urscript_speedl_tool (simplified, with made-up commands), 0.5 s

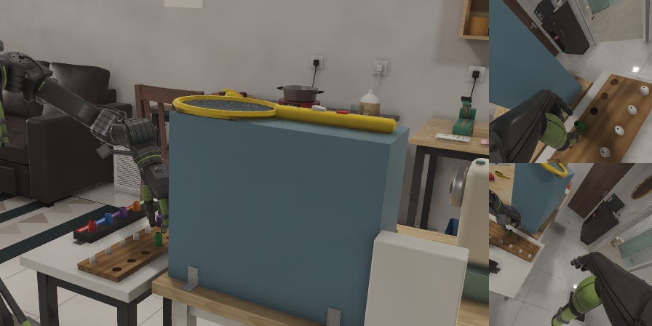R -496 250 1002, 0 100 0, 81 0 -59, 96, tips 15 -12 123, 21 106 124, 4 106 125, -13 107 122, -28 104 102. L -178 473 1127, 2 100 -3, -65 4 76, 19, tips 15 -23 124, 15 -71 125, 6 -43 74, -10 -40 66, -22 -39 59. Base. Camera 538, 1 27 96, 100 -4 0

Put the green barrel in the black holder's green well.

right: speedl(in_tool([0.000, 0.000, 0.000, 0.00, 0.00, 0.00]), a=5)
right: rq_move(0)
right: set_thumb([0.000, 0.000, 0.000])
right: set_index([0.000, 0.000, 0.000])
right: set_middle([0.000, 0.000, 0.000])
right: set_ring([0.000, 0.000, 0.000])
right: set_little([0.000, 0.000, 0.000])
left: speedl(in_tool([-0.002, 0.001, 0.053, 0.00, 0.00, 0.02]), a=5)
left: rq_move(227)
left: set_thumb([0.002, -0.016, -0.002])
left: set_index([0.002, 0.017, -0.002])
left: set_middle([0.000, 0.000, -0.003])
left: set_ring([0.000, 0.000, -0.003])
left: set_little([0.000, 0.000, 0.000])
set_base([0.000, 0.000, 0.000])
